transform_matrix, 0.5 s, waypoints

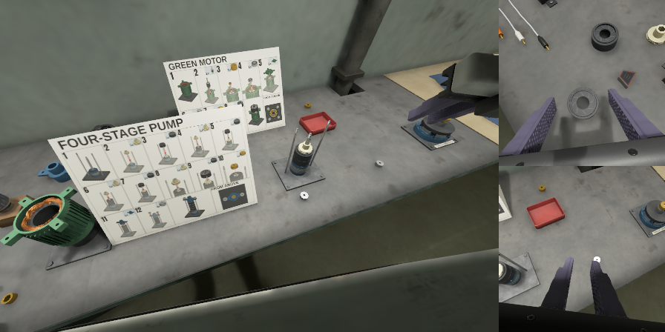R 409 -446 281, 52 -23 -82, -41 -91 -1, 28. L 273 697 64, 17 48 -86, 94 -34 0, 84. Base. Camera 144 -12 529, 60 -10 -79, -16 -99 0
right matrix: 0.748 -0.408 0.524 0.409 -0.338 -0.913 -0.228 -0.446 0.571 -0.006 -0.821 0.281; gripper: 0.028
left matrix: 0.294 0.940 0.174 0.273 0.805 -0.341 0.485 0.697 0.515 -0.002 -0.857 0.064; gripper: 0.084
base: 0.000 0.000 0.000

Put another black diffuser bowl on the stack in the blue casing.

right matrix: 0.748 -0.408 0.524 0.409 -0.337 -0.913 -0.229 -0.446 0.572 -0.006 -0.821 0.282
left matrix: 0.295 0.939 0.176 0.273 0.804 -0.343 0.485 0.700 0.516 -0.002 -0.857 0.029
